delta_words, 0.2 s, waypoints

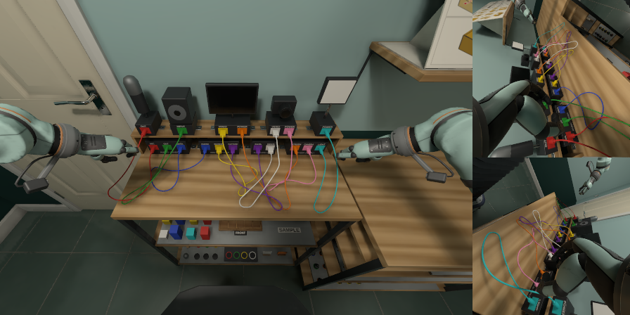R 317 374 320, 5 91 41, -99 0 12, 16, tips 14 20 90, 14 60 91, 5 36 62. L -292 339 298, -17 90 40, -93 -1 -37, 10, tips 14 -23 90, 15 -56 91, 6 -37 62. Base. Head 0 41. Camera 1366, 0 75 66, 100 0 0

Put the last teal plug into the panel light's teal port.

R left 5 up 20 near 44 cw 7 open 15t499488503i499512503m500500500 L right 0 tipaway 0 open 1t500501500i500500500m500500500 B500500500
